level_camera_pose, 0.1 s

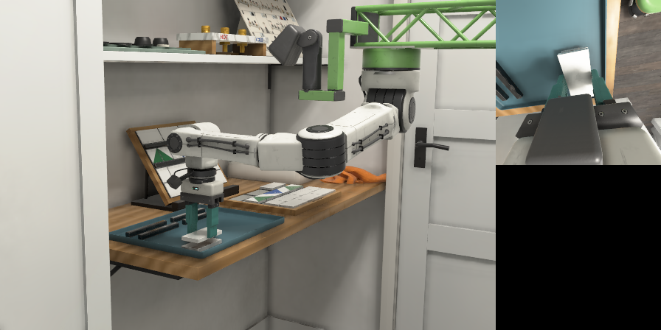R -108 394 1443, 0 100 0, 85 0 -52, 48. Base. Camera 438, 0 16 99, 100 -1 0
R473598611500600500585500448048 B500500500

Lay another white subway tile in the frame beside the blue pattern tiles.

R475593619500600499585500447038
